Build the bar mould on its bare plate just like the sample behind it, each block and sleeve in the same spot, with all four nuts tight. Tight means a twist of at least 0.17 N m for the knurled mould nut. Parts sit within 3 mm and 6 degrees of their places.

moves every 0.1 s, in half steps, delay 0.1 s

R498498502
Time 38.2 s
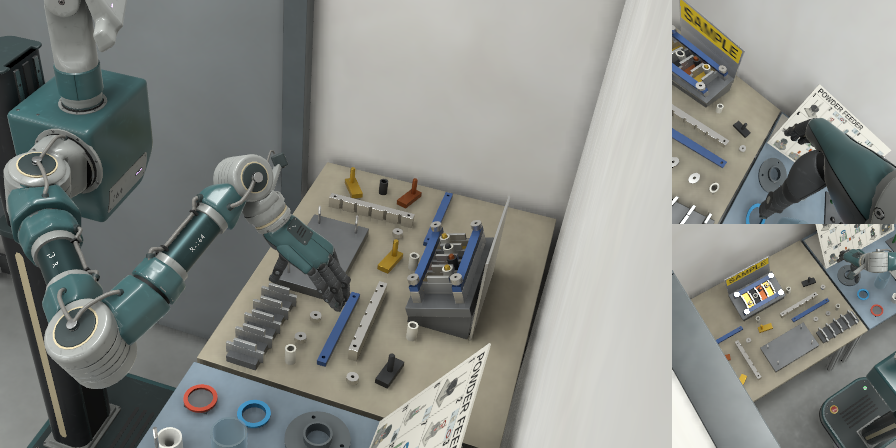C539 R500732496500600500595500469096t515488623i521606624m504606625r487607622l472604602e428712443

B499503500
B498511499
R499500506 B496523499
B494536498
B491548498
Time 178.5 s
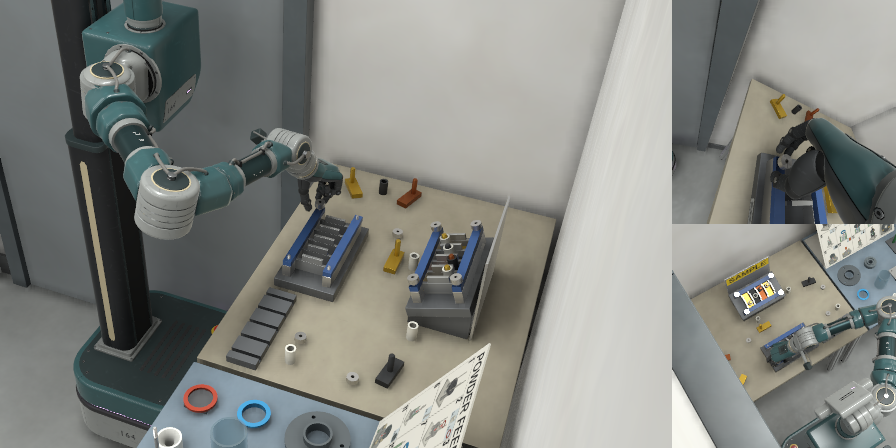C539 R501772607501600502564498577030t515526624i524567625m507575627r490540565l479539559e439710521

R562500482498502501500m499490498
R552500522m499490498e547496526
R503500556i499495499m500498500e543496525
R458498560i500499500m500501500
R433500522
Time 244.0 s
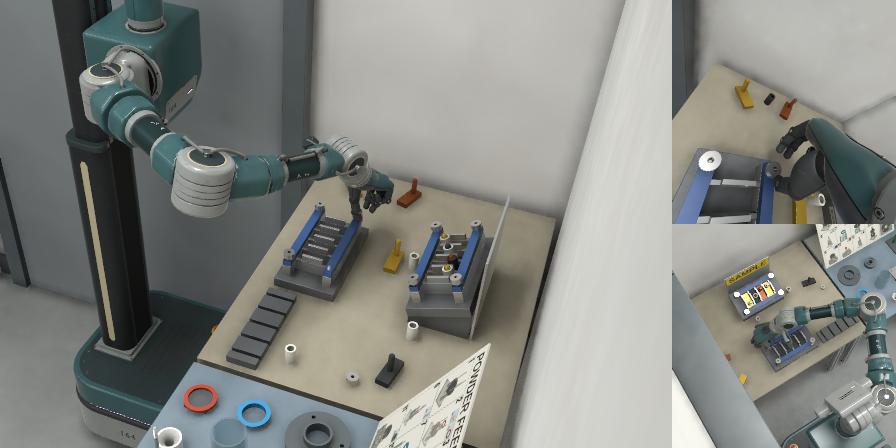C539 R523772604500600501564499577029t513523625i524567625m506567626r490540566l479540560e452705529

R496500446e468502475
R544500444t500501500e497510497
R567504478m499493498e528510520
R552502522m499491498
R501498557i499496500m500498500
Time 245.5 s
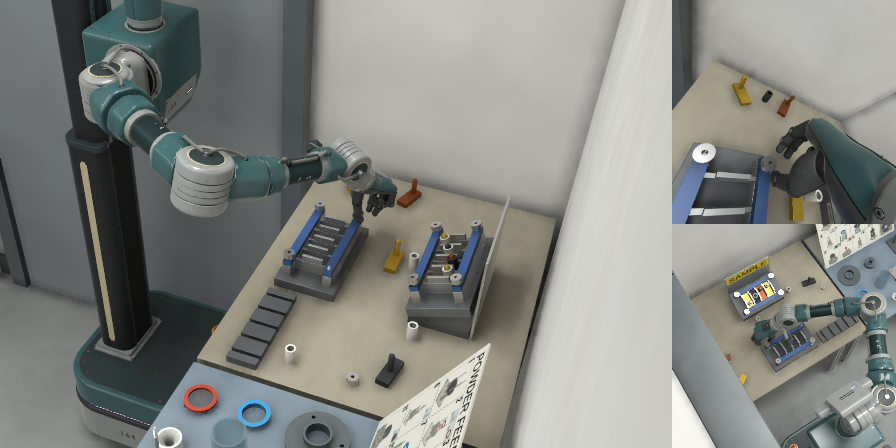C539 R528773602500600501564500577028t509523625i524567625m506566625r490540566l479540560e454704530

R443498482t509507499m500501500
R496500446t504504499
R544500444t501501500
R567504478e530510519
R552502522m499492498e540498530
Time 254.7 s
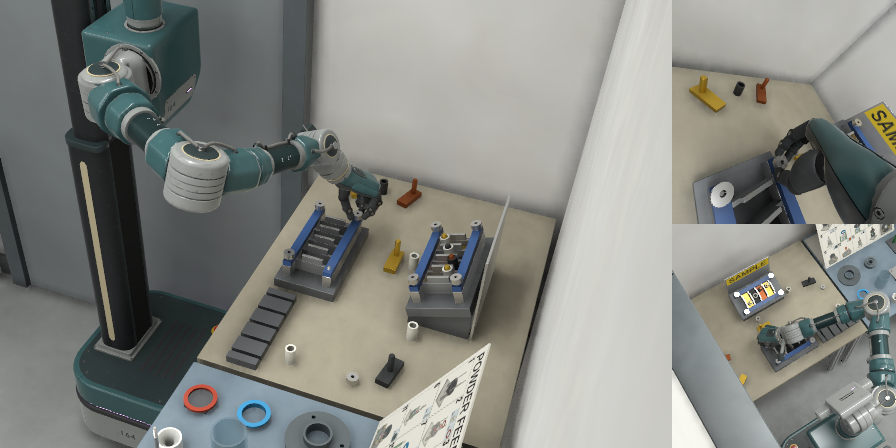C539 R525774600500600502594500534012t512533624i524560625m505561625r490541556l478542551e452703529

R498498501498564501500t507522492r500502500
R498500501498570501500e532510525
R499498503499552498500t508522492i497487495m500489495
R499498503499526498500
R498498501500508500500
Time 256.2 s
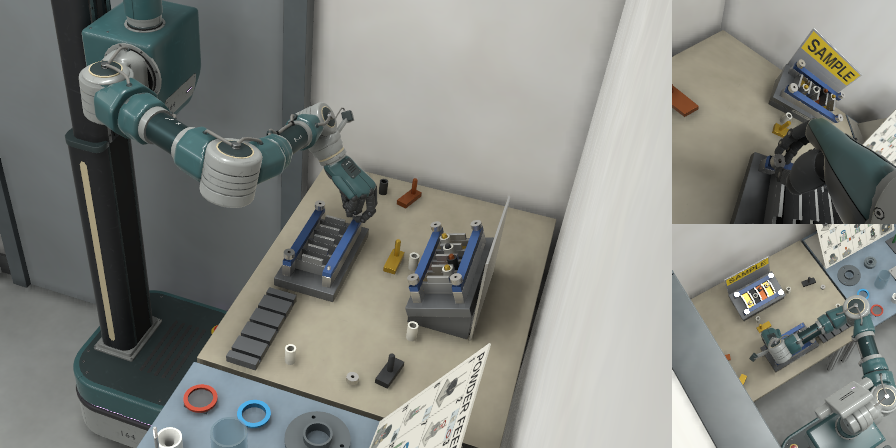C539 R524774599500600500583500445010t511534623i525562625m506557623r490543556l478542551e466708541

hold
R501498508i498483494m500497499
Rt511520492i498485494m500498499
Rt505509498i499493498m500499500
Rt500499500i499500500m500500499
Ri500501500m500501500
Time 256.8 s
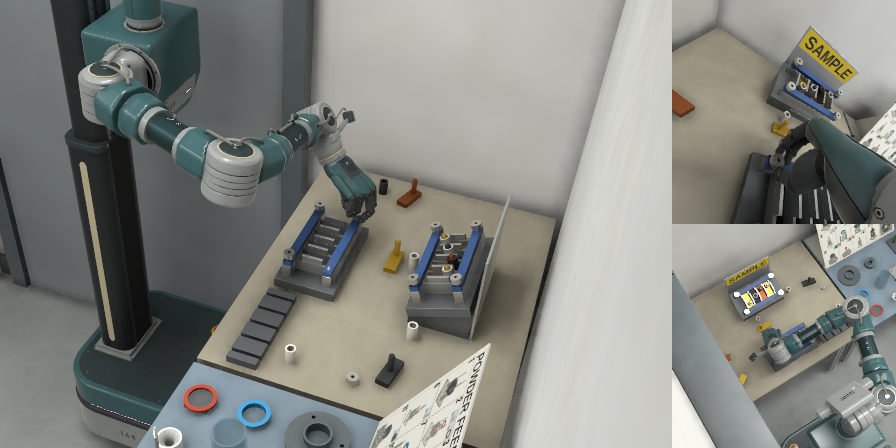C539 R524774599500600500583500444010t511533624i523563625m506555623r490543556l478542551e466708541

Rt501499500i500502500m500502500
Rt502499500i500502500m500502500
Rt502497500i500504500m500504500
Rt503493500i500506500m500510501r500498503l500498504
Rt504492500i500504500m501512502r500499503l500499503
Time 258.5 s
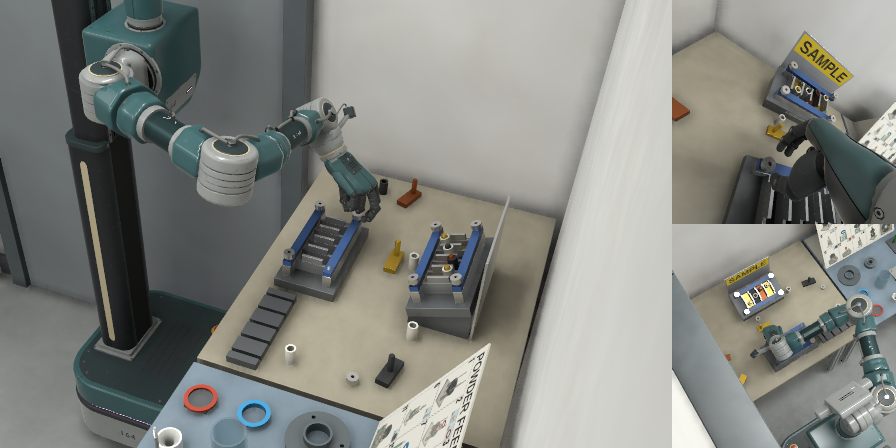C539 R524768593500600501583500445032t515523624i524570626m506571625r490540566l478539559e461705536

R495492372e416486430
R495496368e414486437
R498498369500502500500e417492447
R498500369e417500453
R497496367e423500462
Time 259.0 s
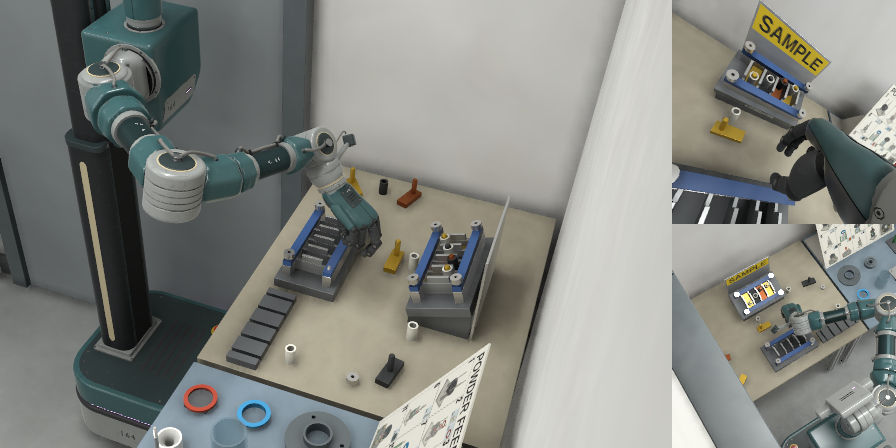C539 R524768560500600501583500444032t515523624i524570626m506571625r490540566l478539559e440703521

R495498366e427500469
R495498368e436504474
R495498368e442504480
R495498368e452504485
R495502368498502501500e462502490
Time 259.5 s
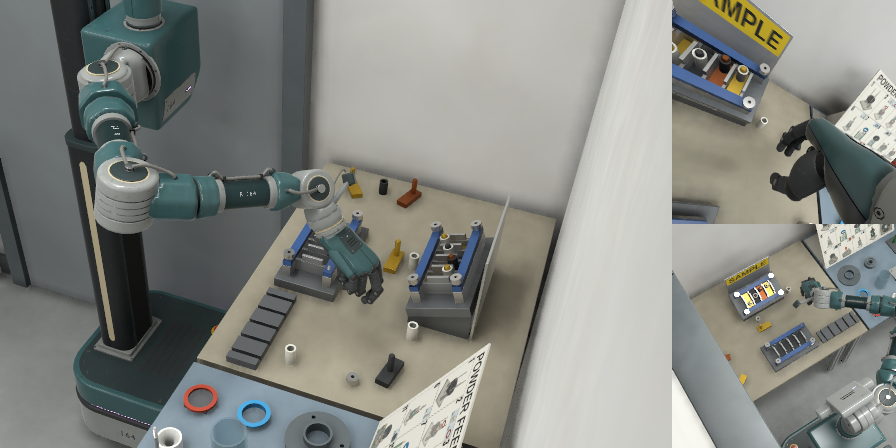C539 R523768526500600501583501444032t515523624i524570626m506571625r490540566l478539559e424703515

R497504372
R497518384
R497548414
R498568446
R498574475
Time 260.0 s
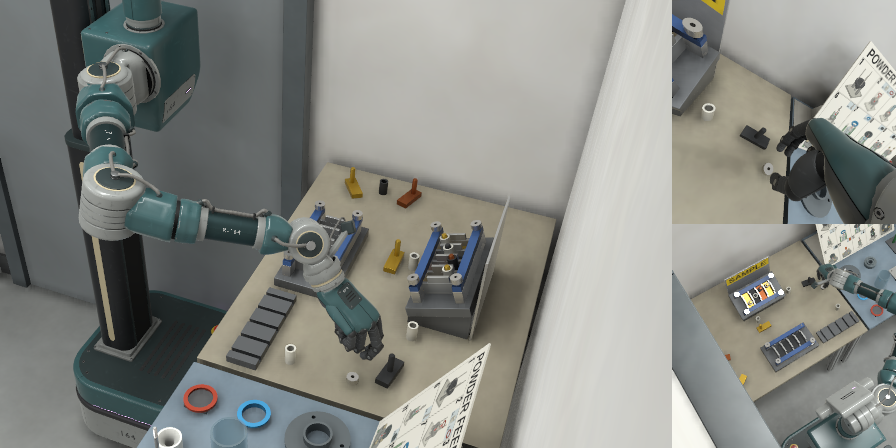C539 R522776501500600501582501443032t515523624i524570626m506571625r490540566l478539559e421707514

R498558494
R499532504
hold
R499498503
hold
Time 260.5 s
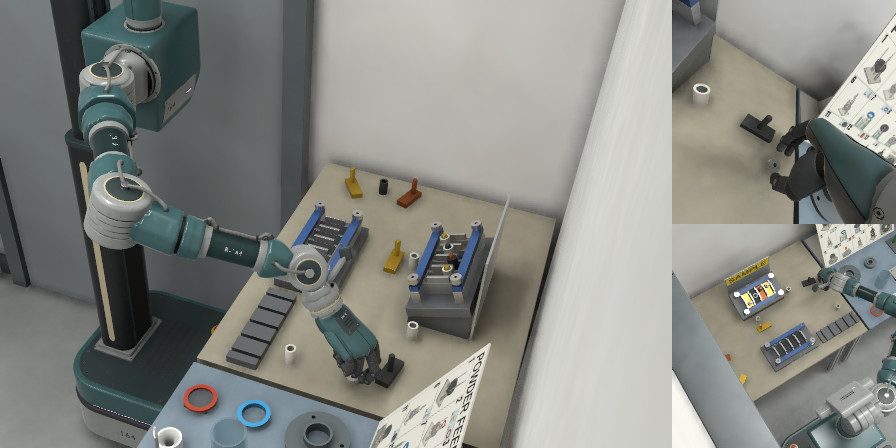C539 R522784500500600500582500443032t515523624i524570626m506571625r490540566l478539559e423710515

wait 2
R499508503e507498502
R497518503499502498500
R497524503
R497526503
R499516503
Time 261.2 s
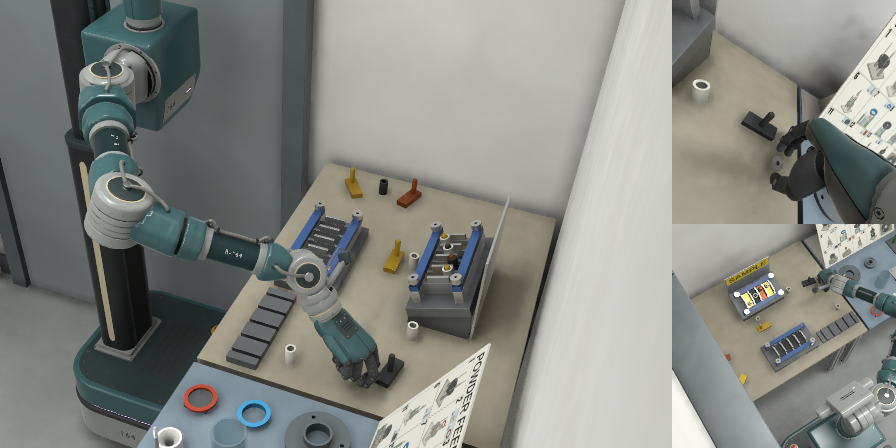C539 R522788500501600500582499442032t515523624i524570626m506571625r490540566l478539559e423711515

hold
hold
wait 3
Rt500502500i500497500m500498500
Rt500504500i500494500m500496500
Rm500496500
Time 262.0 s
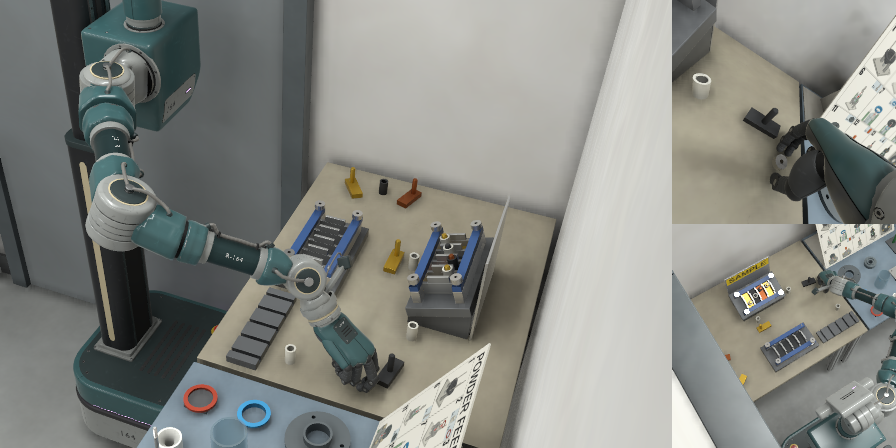C539 R522789500501600500582499442030t515524624i524569626m506570625r490540566l478539559e423712515

Rt500504500i500494500m500496500
Rt500503500i500494500m500496500
Rt500503500i500494500m500496500
Rt500503500i500494499m500496500
Rt500499500i499499499m500496500
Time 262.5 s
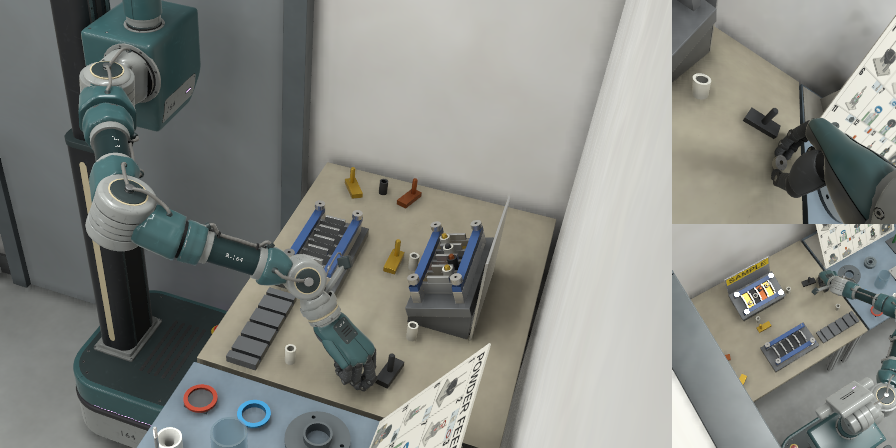C539 R522789500501600500582499442017t515529624i524560626m506563625r490540566l478539559e423712515

Rm500496500
Rm500496500
Rm500495500
Rt500505500i500499500m500500499
Rt501510498i500497499m500499498r500500498l501500498
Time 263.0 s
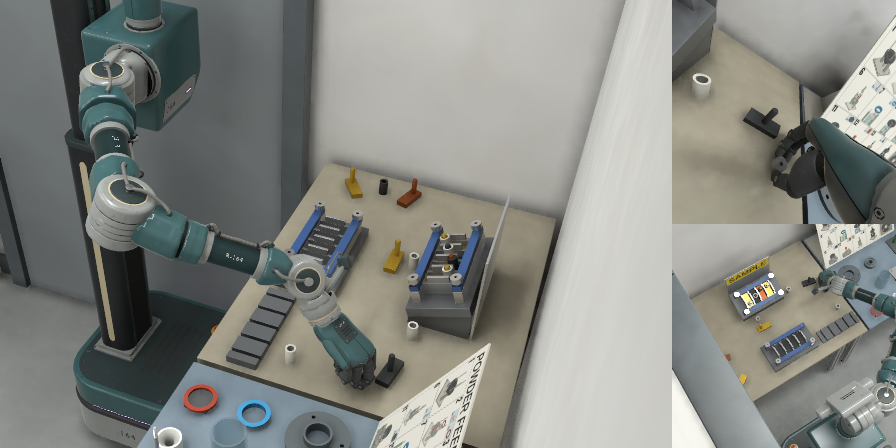C539 R522789500501600500582499442017t515527624i523560625m507558625r490540566l478539559e423712515

Rt501512497i500496499m500498498r500500497
Rt501508498i499497499l501500497
Ri499495499m499495499r500500497
Rr500500497l500500498
Rr500500497l500500498
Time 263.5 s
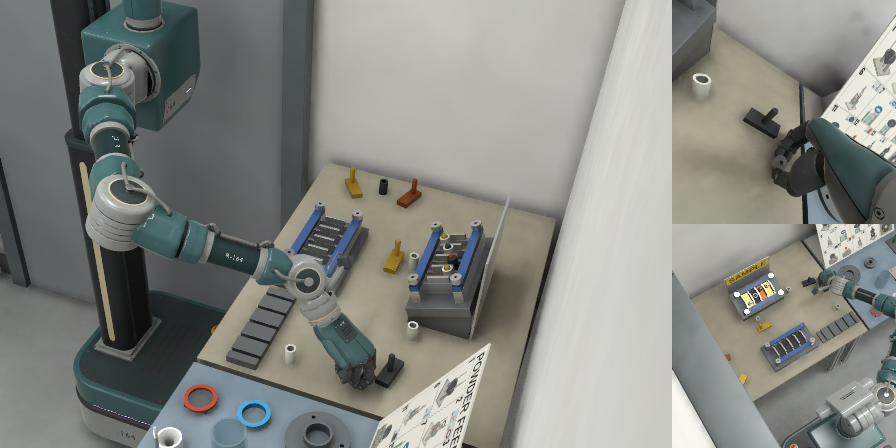C539 R522789500501600500582499442015t515530624i524560625m506560625r490540562l479539556e423712515

hold
Rt500508498r500500497l500501498
R499486503
R499466503
R499442503m500497498r500501498l500501498
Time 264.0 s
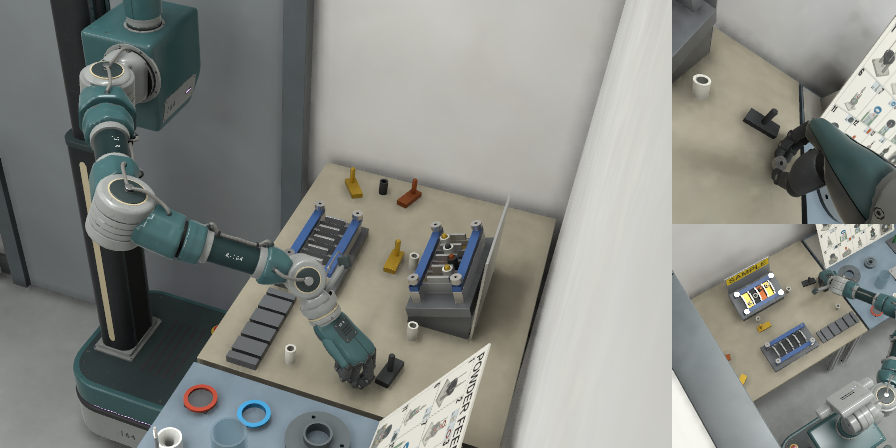C539 R522787500501600500582499442014t515530624i524559625m506559625r490540559l479540553e423711515

R497428503
R496422512500492500500
R495420527500480500500r499501499
R489434553500464500500
R485454577500448500500
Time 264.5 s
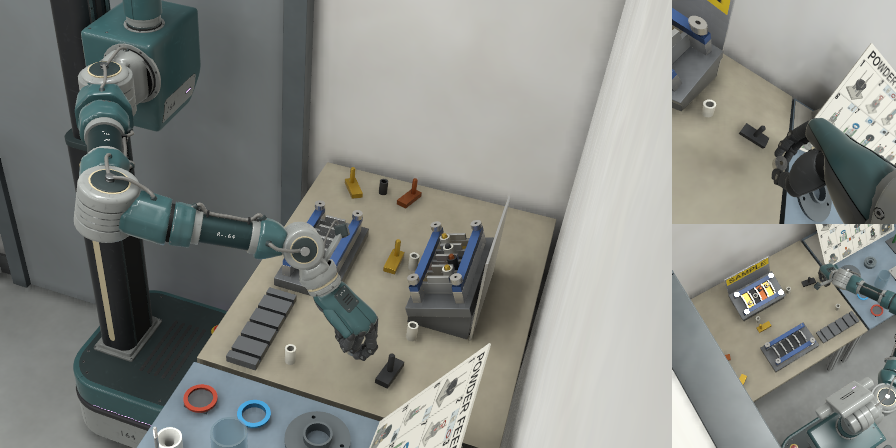C539 R521769504502600500588499453015t515530624i524559625m506559625r490542557l478541552e417705513

R479478597501434502500
R480492605501426502500t500509498i499495498m500496499r500501499
R479498607500424500500t500510497i499494498m500495498
R479500607500424500500t501511497
R477500608502424499500
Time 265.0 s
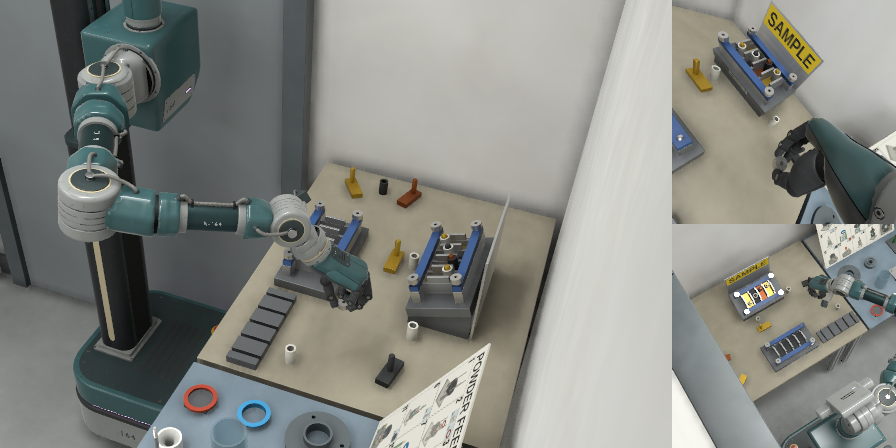C539 R516766532501600500598499518014t514530624i524559625m506559625r490542556l478541551e412706513

R478500610503424501500r500501500l500501499e517496500
R479502607503424501500e527496503
R480504605500426500500
R482512591500436500500
R486520569500454500500
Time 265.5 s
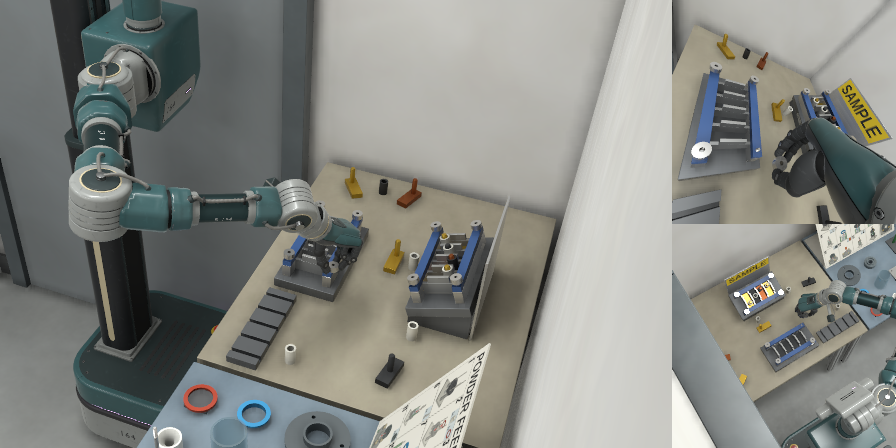C539 R511767554501600500573499568014t514530624i524559625m506559625r490543556l478542551e418706513

R491522541503472501500
Rt501507499i499496499m500497499
R498504505
Rl501499501
Rt501508498
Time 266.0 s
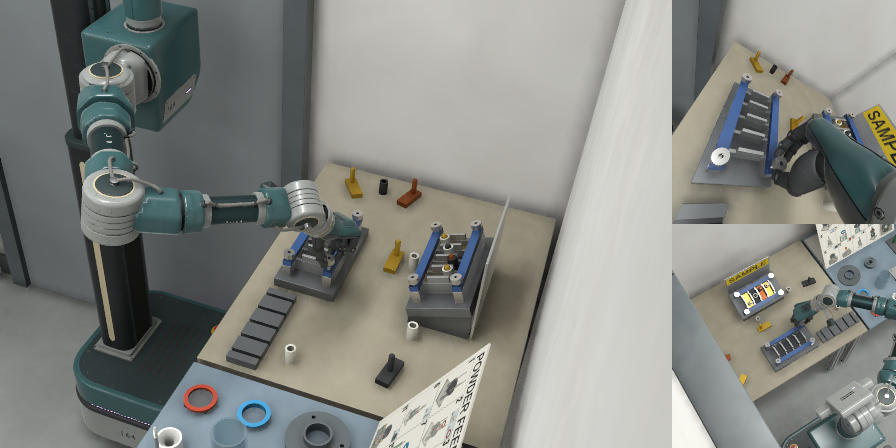C539 R510770559501600502564498576015t514529625i523559625m506559625r490543556l478542551e421708514

R499498503
hold
hold
R501504502499500503500
R501508504498500505500
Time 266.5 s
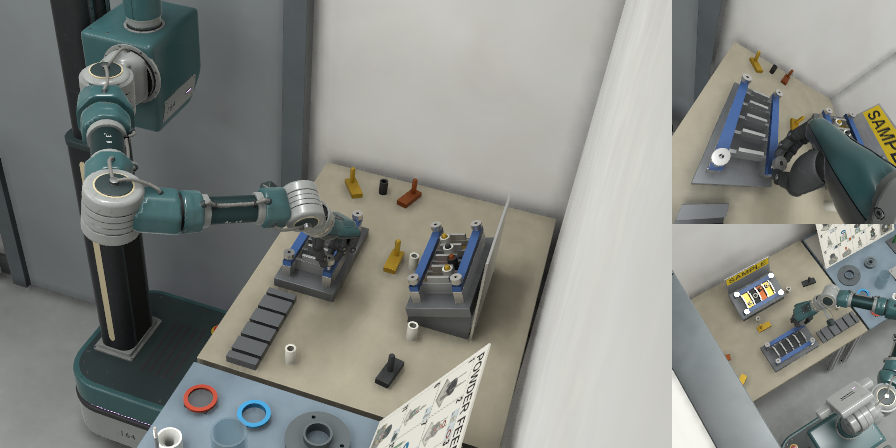C539 R510770559500600502565499576015t514530624i523559625m506560625r490543556l478541551e421708514

R501512504
R499512504
hold
hold
R499500503
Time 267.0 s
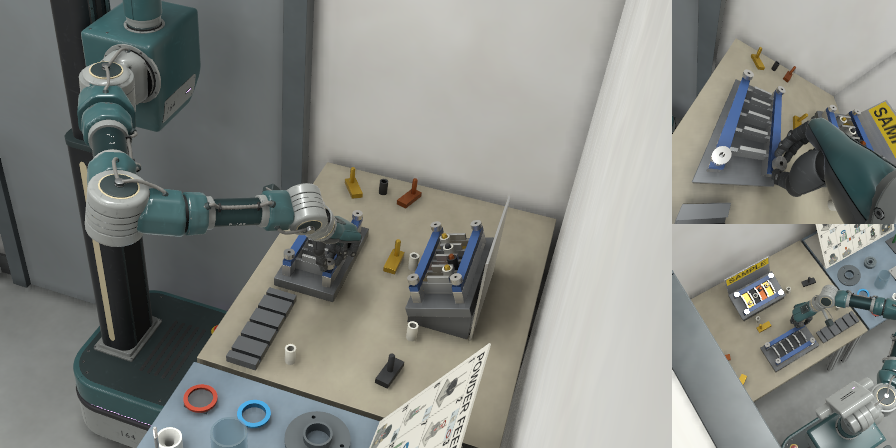C539 R511773559498600501565500576016t514528625i524560626m506560625r490543556l478541551e422709515

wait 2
Rt501506499i499496499
Rt500502500i500499500m500499500
Rt500499500i500501500m500501500
Rt500499500i500502500m500502500
Rt500498500i500502500m500502500
Rt500498500i500503500m500503500
Rt500496500i500506500m500506500r500499501l500499501
Rt501498500r500500503l500499504
Rt501500500r500498506l500499503
Rr500499503l501499506
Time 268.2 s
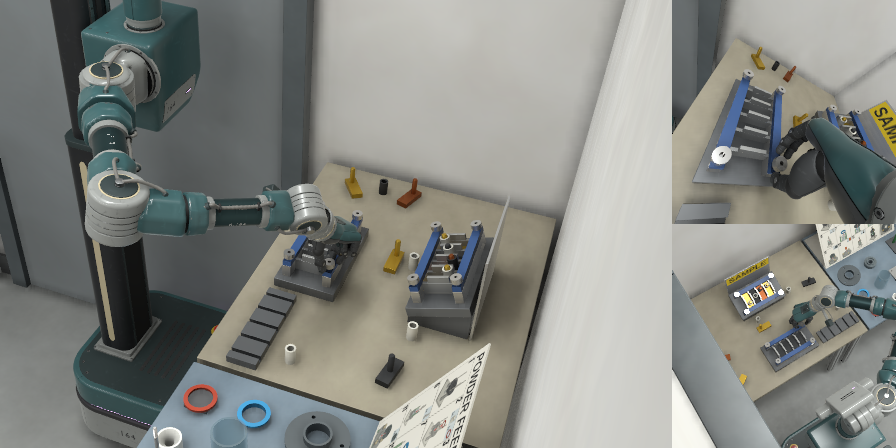C539 R511773559498600501565500576027t515525625i523567626m506567625r490542561l478540555e422709515

Rr500497504
Rr500498503l501499504
Rr500499503l500500502
Rr500500502l500500501
Rr500500502
Rr500500502
R484498502
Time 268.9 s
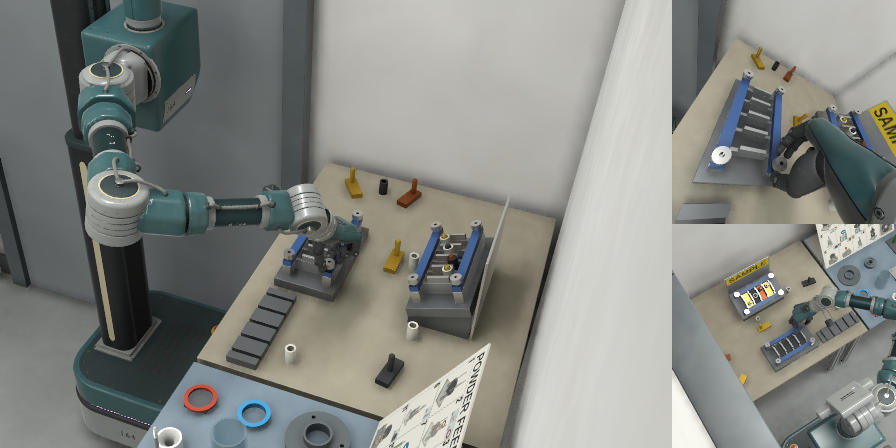C539 R511773559498600501565500576026t515526625i523567626m506567625r490540566l479539559e422709515

R458496502499500496500
R468494488
R514496463e504496501
R554498468500500500500m500492498
R563500503m499489497
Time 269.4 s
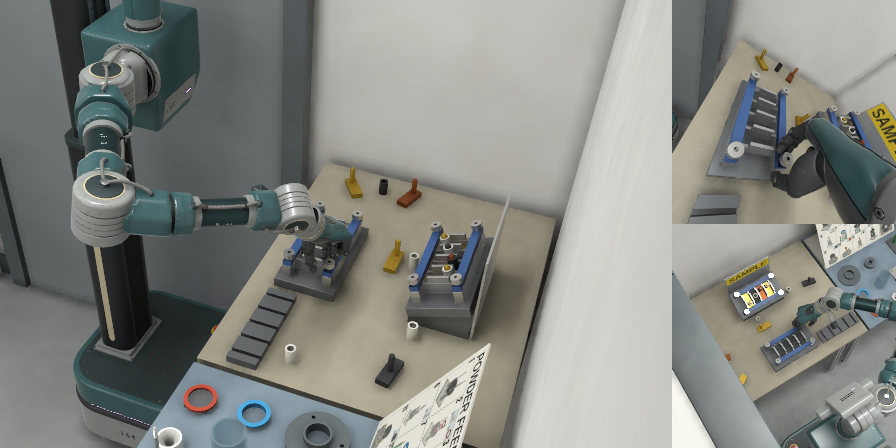C539 R511772555500600501564499577030t515526625i525573627m506570626r490540566l479539559e421709514

R527500541m500496499
R476498564m500501500
R441496542499500498500
R433498503t506505500
R469500462t505506499
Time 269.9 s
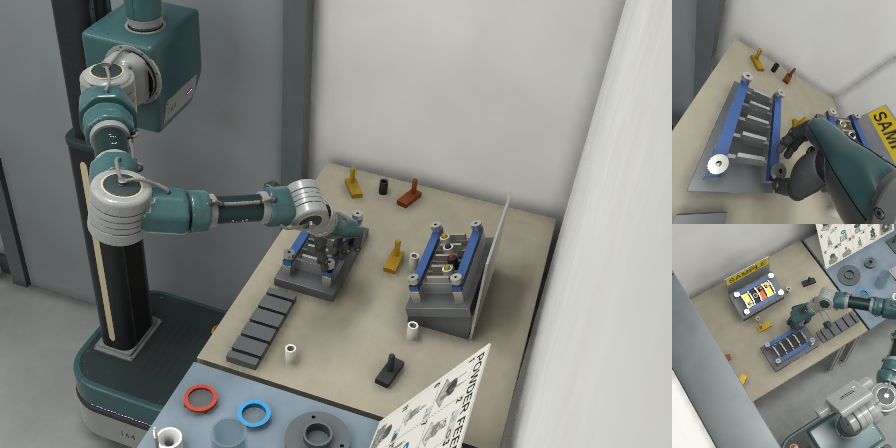C539 R508772563501600500564499577029t513523625i524567626m506567625r490540566l479539559e418709514

R525500438t501502499e507502502
R562500459m500497500e544502510
R564502501m499490498e560498515
R527502541
R476496564m500499500
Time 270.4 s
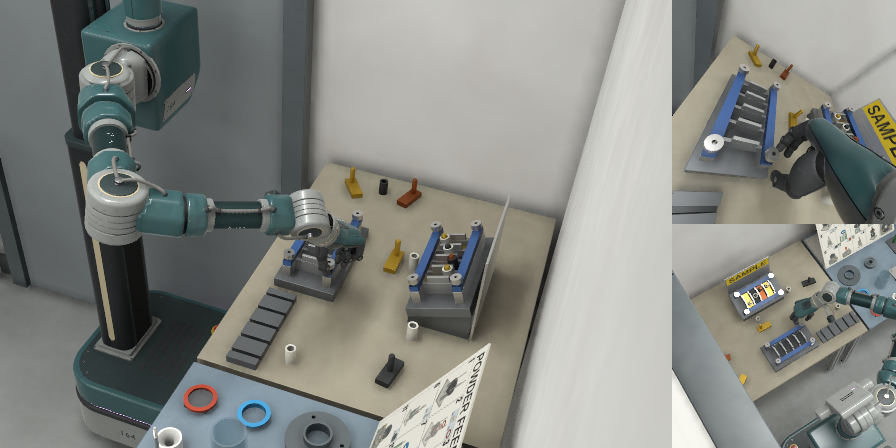C539 R515773557500600501564499577026t515527624i524568626m507567625r490540566l479539559e425709515

R441494542m500501500
R431498503t506504500m500501500
R469500462t506507500
R525502438t501502500
R560502460
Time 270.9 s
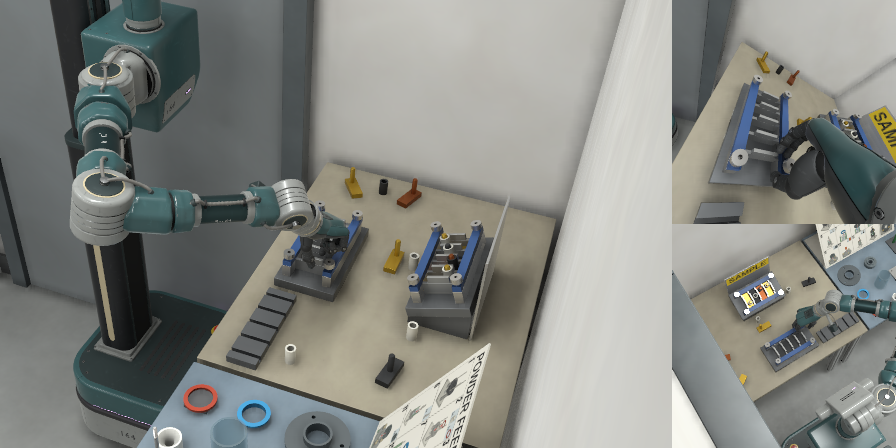C539 R507772557501600501564499577029t516527624i524567626m508576627r490540566l479539559e418709514

R564502501t499499500m498490498e560496515
R527500541e538494510
R476496564m500499500e497490499
R441496542
R431498503t507504500m500501500
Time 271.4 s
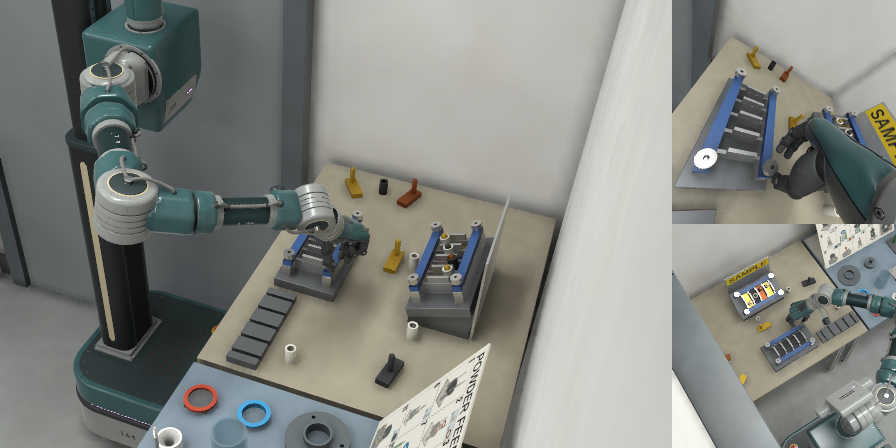C539 R512772562501600500564499577032t507520624i524567626m506567625r490540566l479539559e422708514

R469498462t507507500
R525502438t501502500
R562502459
R564502501m499490498
R527500541e535492509
